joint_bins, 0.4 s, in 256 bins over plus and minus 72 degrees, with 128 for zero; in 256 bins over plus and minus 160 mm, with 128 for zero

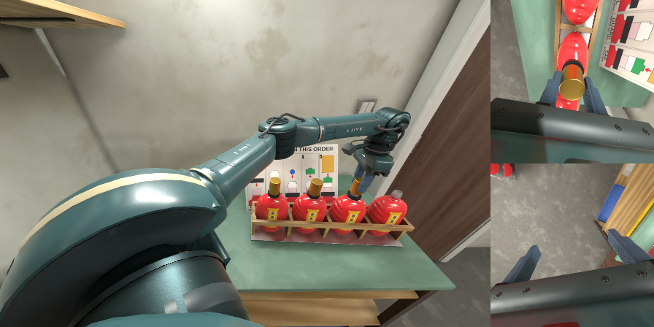R joints -22 125 34 115 -58 83 -140, 377 -299 343, 0 0 -100, 0 100 0, 110. L joints 93 23 -87 50 -90 95 166, 617 208 246, 0 0 -100, 67 74 0, 35. Torso joints 439. Base. Head 56 32. Camera 79 74 588, 47 70 -54, 83 -56 0

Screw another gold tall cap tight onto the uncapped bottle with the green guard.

128 128 128 128 128 128 128 255 127 128 128 128 128 127 128 71 128 128 128 128 128 128
